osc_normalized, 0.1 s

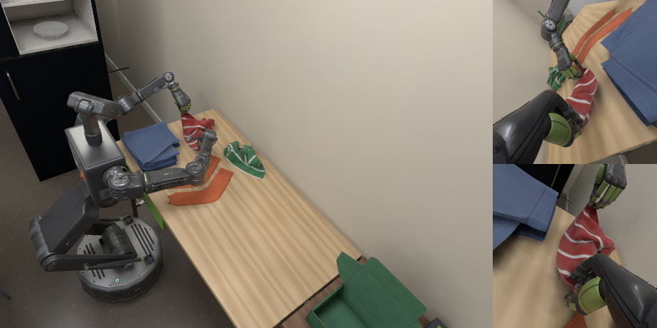R 575 28 838, 0 -1 -100, 34 94 -1, 30, tips 15 25 124, 21 69 126, 4 69 125, -13 70 121, -27 72 110. L 589 279 923, 18 -1 -98, -14 99 -4, 0, tips 16 -37 123, 21 -47 124, 4 -44 124, -12 -47 122, -27 -49 110. Base. Camera -173 -1160 2217, 48 51 -72, 81 -57 14

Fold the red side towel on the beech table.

[0.000, 0.000, -0.006, 0.000, 0.000, 0.000, 0.38, 0.000, 0.000, 0.000, 0.000, 0.000, 0.000, 0.000, 0.000, 0.000, 0.000, 0.000, 0.000, 0.000, 0.000, 0.000, 0.000, 0.000, 0.000, 0.000, 0.000, 0.000, 1.00, 0.000, 0.000, 0.000, 0.000, 0.000, 0.000, 0.000, 0.000, 0.000, 0.000, 0.000, 0.000, 0.000, 0.000, 0.000, 0.000, 0.000, 0.000]
